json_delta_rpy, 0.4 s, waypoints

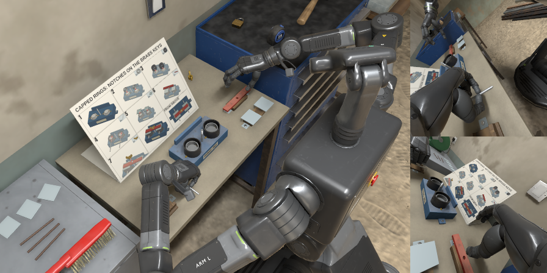R 454 -232 121, 27 30 -91, 61 68 41, 68, tips 15 5 125, 24 88 126, 6 89 125, -10 40 66, -22 39 60. L 342 169 47, 0 -3 -100, 0 100 -3, 0, tips 17 -37 106, 19 -53 108, 6 -44 66, -10 -42 58, -22 -40 53. Base. Camera -118 660 1157, 39 -48 -78, -77 -63 0

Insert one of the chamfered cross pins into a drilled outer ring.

{"right": {"position": {"x": 0.0, "y": -0.3, "z": -0.3}, "thumb": {"thumb_x": 0.1, "thumb_y": -0.3, "thumb_z": 0.0}, "index": {"index_x": 0.0, "index_y": -0.2, "index_z": 0.0}, "middle": {"middle_x": 0.8, "middle_y": -0.3, "middle_z": 0.0}, "ring": {"ring_x": -0.1, "ring_y": -0.5, "ring_z": -0.6}, "little": {"little_x": 0.6, "little_y": 0.1, "little_z": -0.9}}, "left": {"position": {"x": -25.4, "y": -95.5, "z": 6.8}, "rotation": {"roll": -3.1, "pitch": 0.1, "yaw": 0.9}, "thumb": {"thumb_x": 0.0, "thumb_y": -2.1, "thumb_z": -0.7}, "index": {"index_x": 0.4, "index_y": 3.1, "index_z": -1.9}, "middle": {"middle_x": 0.0, "middle_y": 0.2, "middle_z": 1.1}, "ring": {"ring_x": -0.1, "ring_y": -0.1, "ring_z": 0.0}, "little": {"little_x": 0.3, "little_y": -0.3, "little_z": -0.2}}, "base": {"forward": 0.1, "left": -0.1, "turn_left": 0.0}}
